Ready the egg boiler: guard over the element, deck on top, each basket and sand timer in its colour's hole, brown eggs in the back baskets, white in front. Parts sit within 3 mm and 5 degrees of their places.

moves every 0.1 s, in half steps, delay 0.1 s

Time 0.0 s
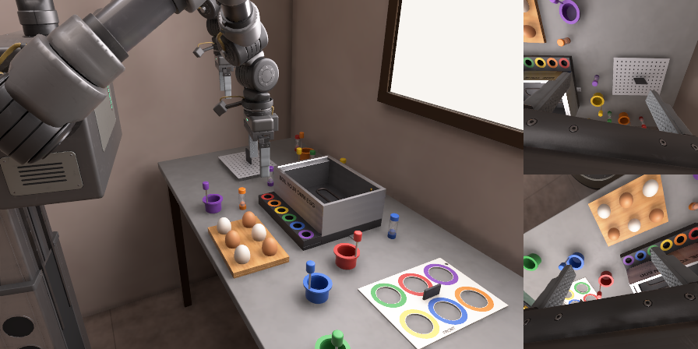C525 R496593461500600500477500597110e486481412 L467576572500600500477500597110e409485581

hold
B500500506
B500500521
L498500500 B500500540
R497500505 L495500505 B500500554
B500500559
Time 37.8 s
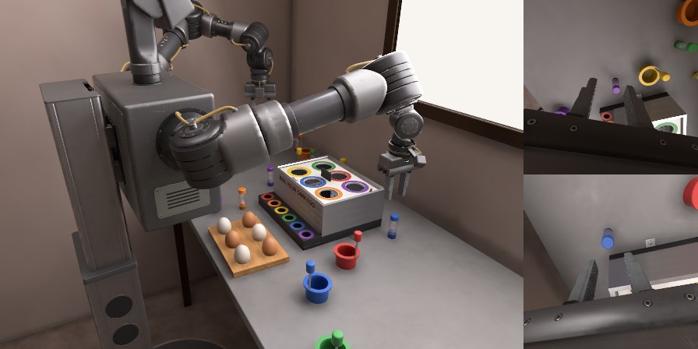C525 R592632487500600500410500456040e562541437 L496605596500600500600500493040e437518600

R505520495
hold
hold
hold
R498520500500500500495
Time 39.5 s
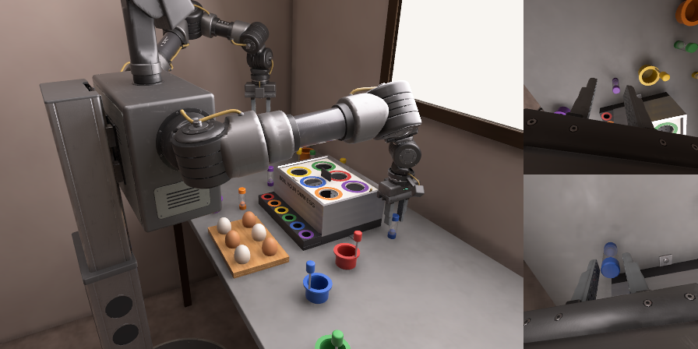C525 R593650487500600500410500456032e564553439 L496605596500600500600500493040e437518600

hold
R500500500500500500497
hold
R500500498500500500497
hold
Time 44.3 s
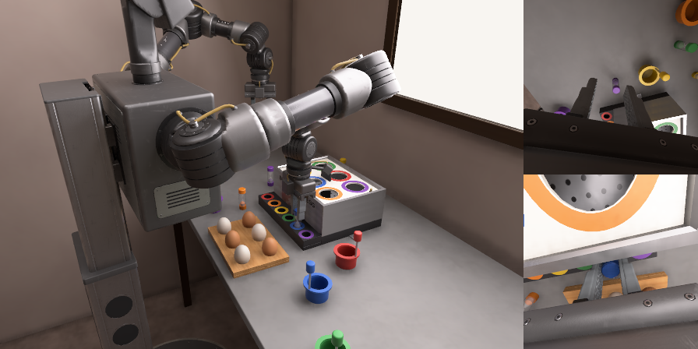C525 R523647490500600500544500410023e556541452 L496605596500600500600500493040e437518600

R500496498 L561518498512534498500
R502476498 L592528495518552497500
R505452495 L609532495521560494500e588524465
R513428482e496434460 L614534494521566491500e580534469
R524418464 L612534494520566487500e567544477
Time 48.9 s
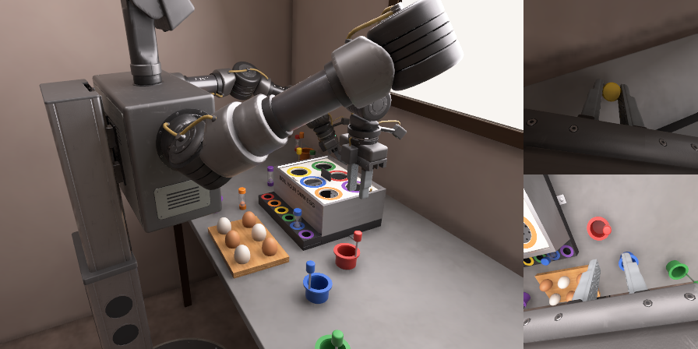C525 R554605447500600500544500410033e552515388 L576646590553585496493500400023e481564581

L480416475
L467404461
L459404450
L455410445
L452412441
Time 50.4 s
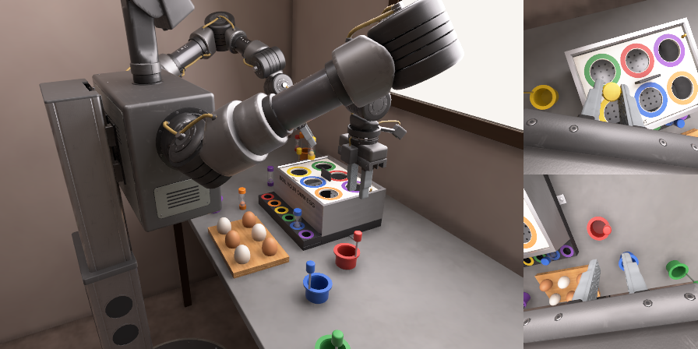C525 R554605447500600500544500410033e552515388 L534610537553585496493500400023e466524585

L429500410e531460440
L429502410e537462429
L436520419e546478424
L449548435e557506426
L464578455e565544439
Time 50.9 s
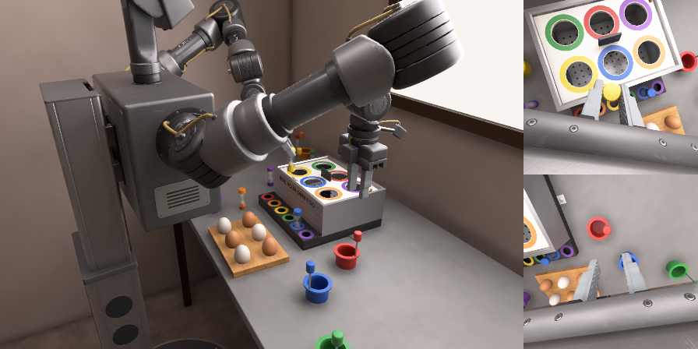C525 R554605447500600500544500410033e552515388 L519612518553585496493500400023e477518568

L477598473e566574457
L486598486e555586477
L493582493e539578490
L498552498e522552496
L498524500
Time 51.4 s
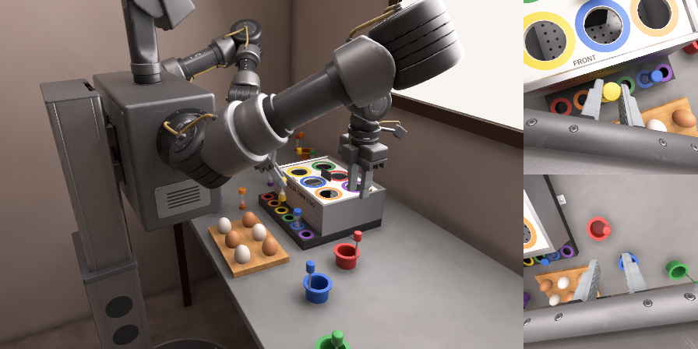C525 R554605447500600500544500410033e552515388 L514635512552585496493500400023e489536561

hold
hold
hold
L500514500
L498530500
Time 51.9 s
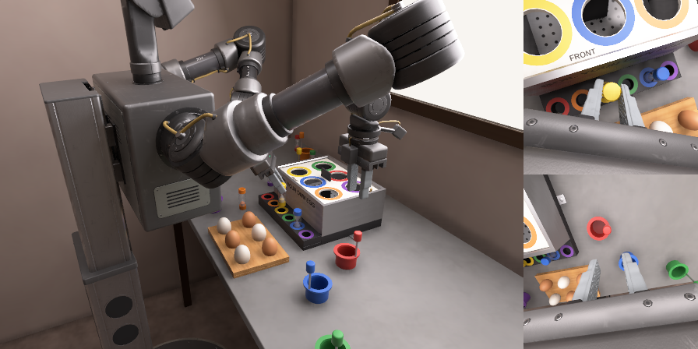C525 R554605447500600500544500410033e552515388 L514638512552585496493500400023e489537561

L498540500
L500538500
L500530500
L498522498
hold
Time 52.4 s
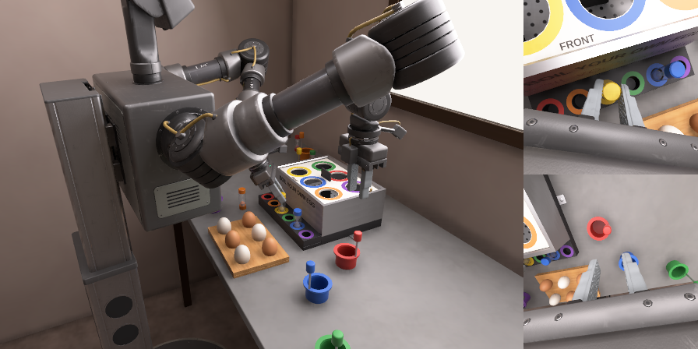C525 R554605447500600500544500410033e552515388 L514646512552585496493500400023e491547562

L500502500
hold
L500500500
hold
L500500500500500500510
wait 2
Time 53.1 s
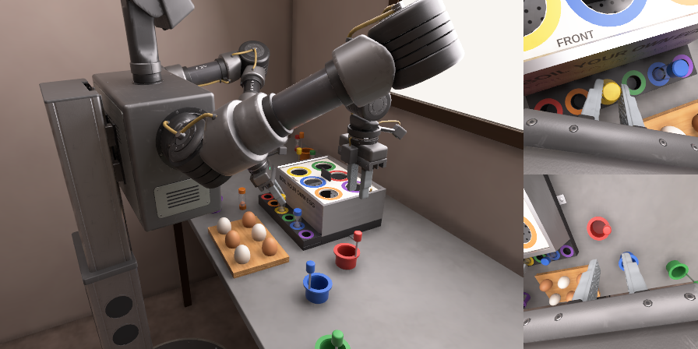C525 R554605447500600500544500410033e552515388 L514646512553585496493500400033e491548562

hold
L500488500
L500466500
L500436500
L498412500e474404492
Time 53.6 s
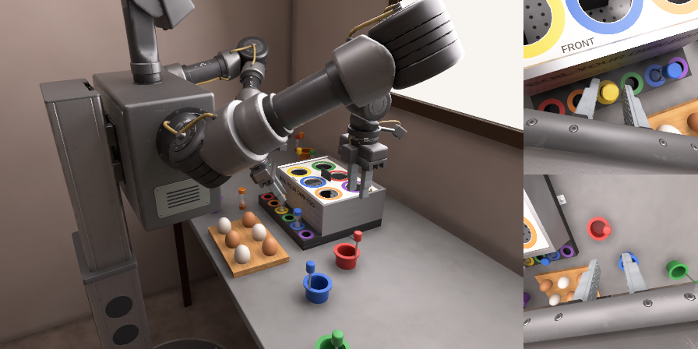C525 R554605447500600500544500410033e552515388 L514639512553585496493500400033e490541562

L493406505500498502500e463396498
L483414509501496508500e458404503
L463444520501492518500e458428513
L435478537501486532500e461450523
L413506549499480543500e463474536
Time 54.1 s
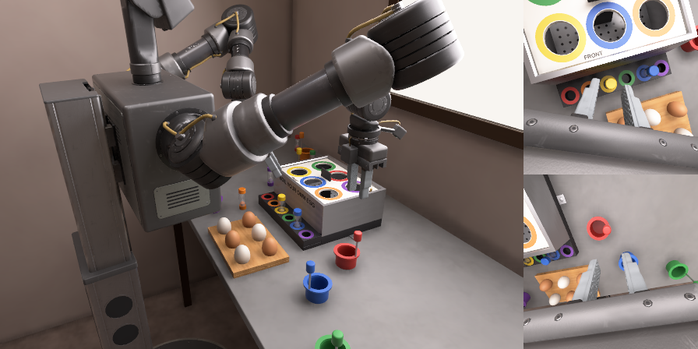C525 R554605447500600501544500410033e552515388 L504623518539592500500500400033e480520563

L399520555498478549500e466492550
L401530553496478547500e470510553
L405536550495478545500
L423544539496482537500
L453548522498490525500
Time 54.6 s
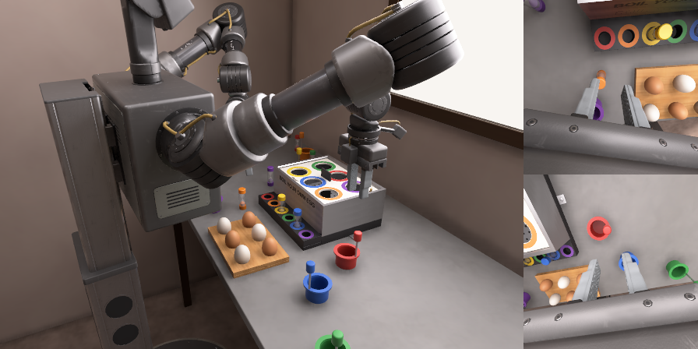C525 R554605447500600500544500410033e552515388 L482631529503600500518500402033e473523576

L479540509
L492520503501498504500
hold
L500498500500500500500
hold
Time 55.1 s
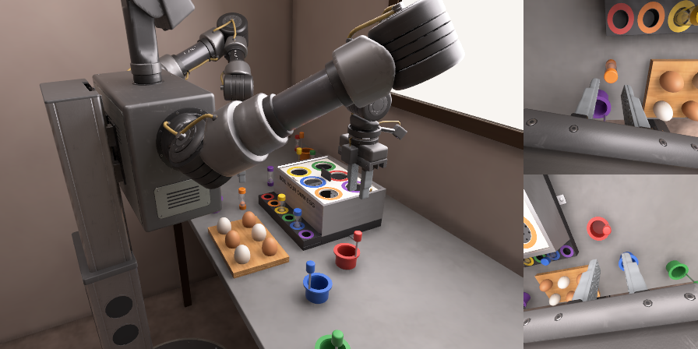C525 R554605447500600500544500410033e552515388 L480635530500600500519500402033e475528578

L500500500
L500504500
L502520500
L502540500
L500554500
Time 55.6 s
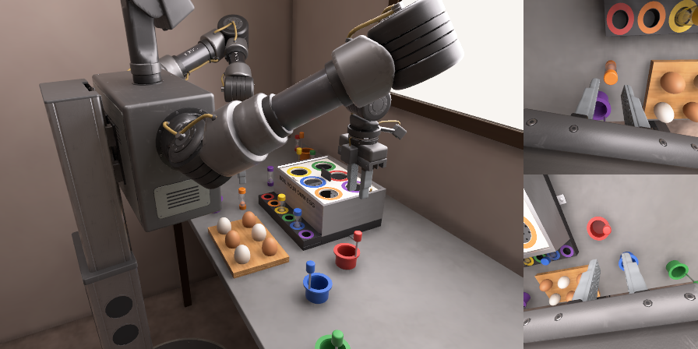C525 R554605447500600500544500410033e552515388 L481640530500600500519500402033e477532578

L500556500
L500546500
L500534498e512530500
L500518498e508512497
L500506500
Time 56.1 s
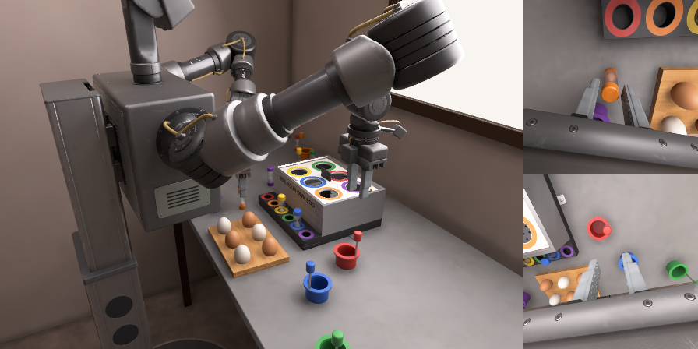C525 R554605447500600500544500410033e552515388 L481650530500600500519500402033e481542578

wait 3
L500500500500500500497
hold
hold
L498500500500500500497
L498500500500500500497
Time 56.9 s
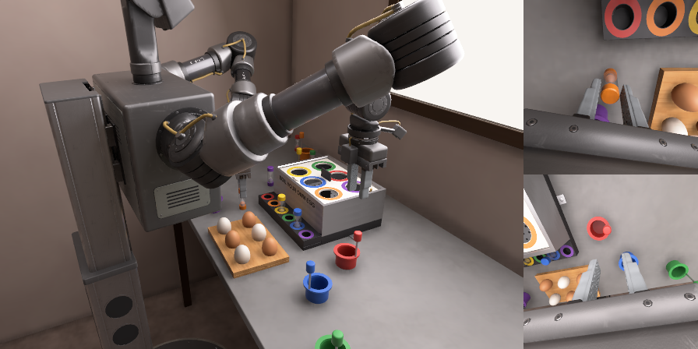C525 R554605447500600500544500410033e552515388 L481649530500600500519500402029e481542578

hold
L500500500500500500497
hold
L500500500500500500497
hold
L500498500500500500497
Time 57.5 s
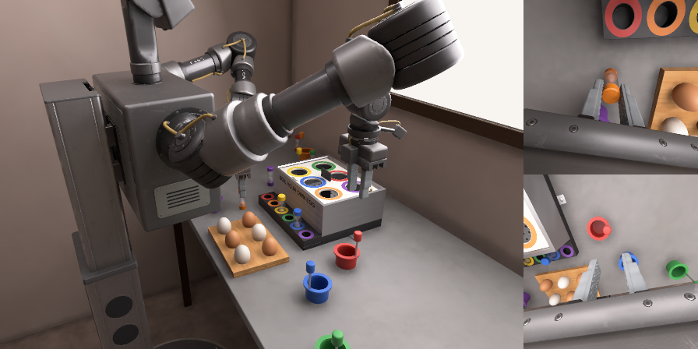C525 R554605447500600500544500410033e552515388 L481649530500600500519500402023e481542578

hold
L502488500500500500497
L504468499
L519448495
L541438489
L566440485
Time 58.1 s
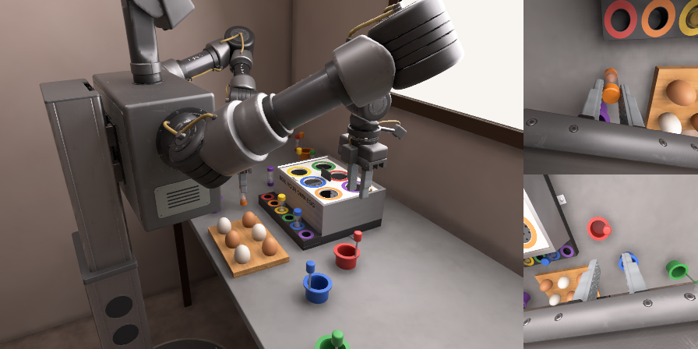C525 R554605447500600500544500410033e552515388 L483642529500600500519500402023e478533577

L586448482
L590464479e511472466
L584478480e517486467
L563500486e520504472
L539524492e522522484
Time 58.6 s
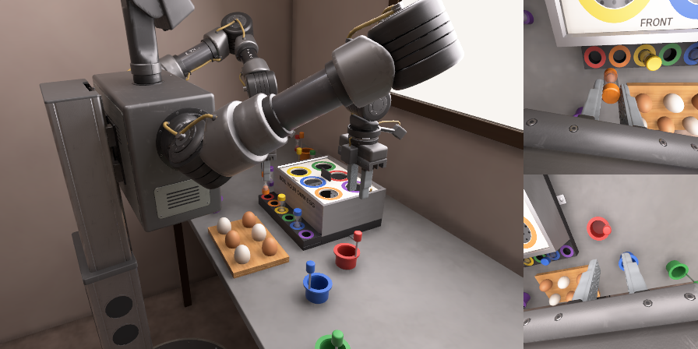C525 R554605447500600500544500410033e552515388 L505632524499600500519500402023e481528569

L516530497e517524491
L504518499
L500504500
hold
hold
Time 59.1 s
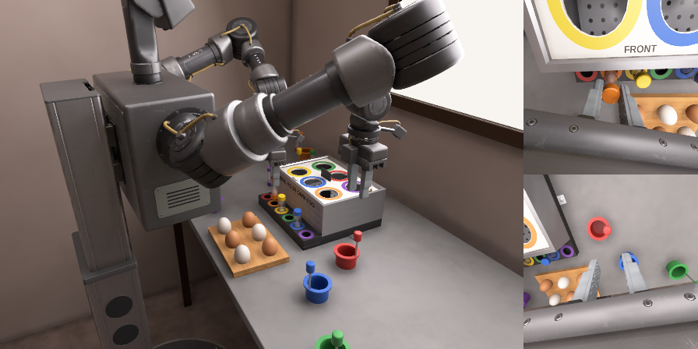C525 R554605447500600500544500410033e552515388 L507636524500600500519500402023e483531568

L500516498500500498500
L500532498
L498540498
L500536500
L498532500
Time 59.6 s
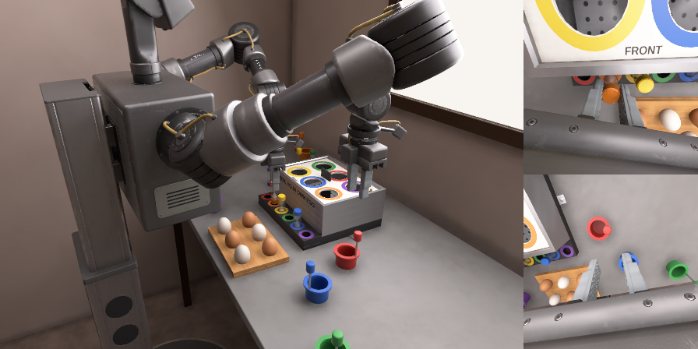C525 R554605447500600500544500410033e552515388 L507643524500600500519500402023e486537568

L500522500
L500512500
L500504500
hold
hold
L500500500500500500510
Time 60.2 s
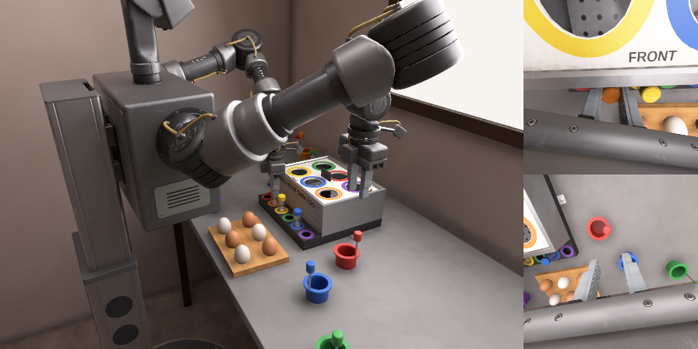C525 R554605447500600500544500410033e552515388 L507647524500600500519500402023e486539568

hold
hold
hold
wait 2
L498486500
L498460500
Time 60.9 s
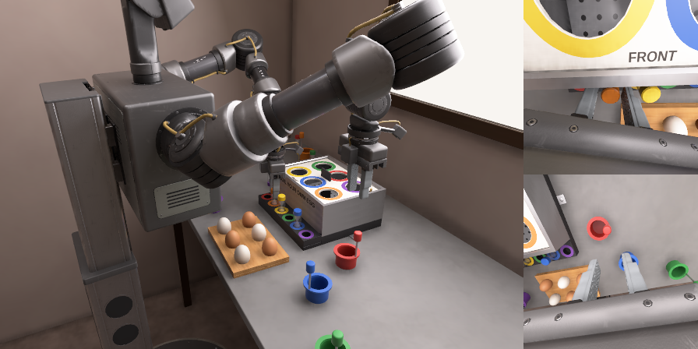C525 R554605447500600500544500410033e552515388 L507646524500600500519500402033e486539568

L501428504e476438502
L503402508e464418504
L510406523500504498500
L524428549501508496500
L537464577501512494500
